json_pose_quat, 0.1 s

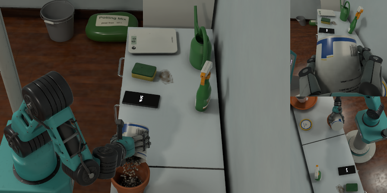R 355 10 218, 29 81 -51, 95 -20 23, 94, tips 0 -58 122, 19 48 123, 0 50 123, -19 53 124. Camera 439 -962 1449, -3 68 -73, 100 4 0
{"arm": {"position": [0.355, 0.010, 0.218], "rotation": [0.227, -0.638, -0.591, -0.439], "gripper": 0.094, "thumb": [0.000, -0.058, 0.122], "index": [0.019, 0.048, 0.123], "middle": [0.000, 0.050, 0.123], "ring": [-0.019, 0.053, 0.124]}}

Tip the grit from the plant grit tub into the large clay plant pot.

{"arm": {"position": [0.355, 0.004, 0.220], "rotation": [0.244, -0.629, -0.573, -0.464], "gripper": 0.079, "thumb": [0.000, -0.025, 0.124], "index": [0.019, 0.030, 0.123], "middle": [0.000, 0.029, 0.123], "ring": [-0.019, 0.038, 0.126]}}
